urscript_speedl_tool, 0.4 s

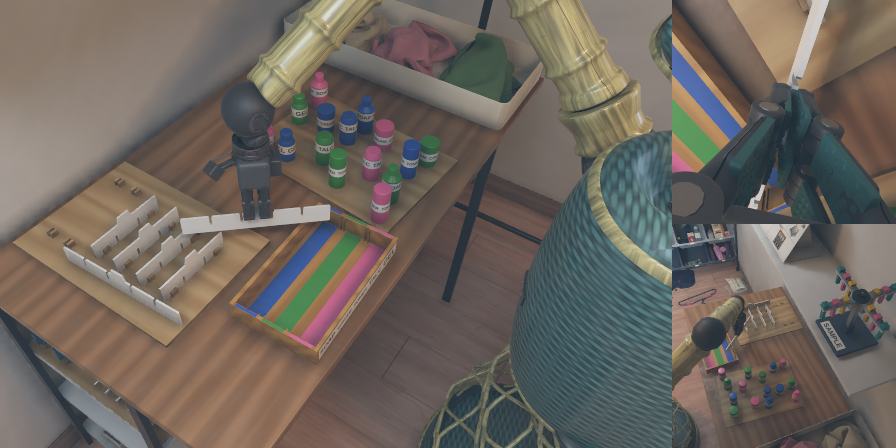R -123 807 770, -1 100 0, -17 0 99, 3. Camera 1726, 2 74 67, 100 -3 0

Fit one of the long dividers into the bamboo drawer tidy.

speedl(in_tool([-0.102, -0.100, -0.002, 0.00, 0.00, -0.69]), a=5)
rq_move(255)
